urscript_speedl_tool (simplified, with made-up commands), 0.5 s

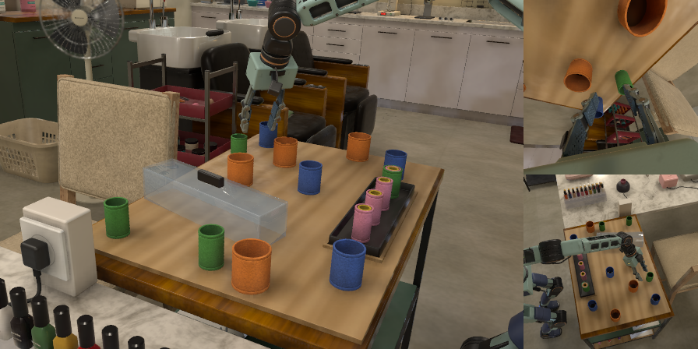R 7 328 1149, -15 89 42, -94 1 -35, 57. Base. Camera 443, 2 37 93, 100 -4 0

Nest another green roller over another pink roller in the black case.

speedl(in_tool([-0.062, 0.060, 0.044, -0.04, 0.00, -0.07]), a=5)
rq_move(149)
set_base([0.000, 0.000, 0.000])
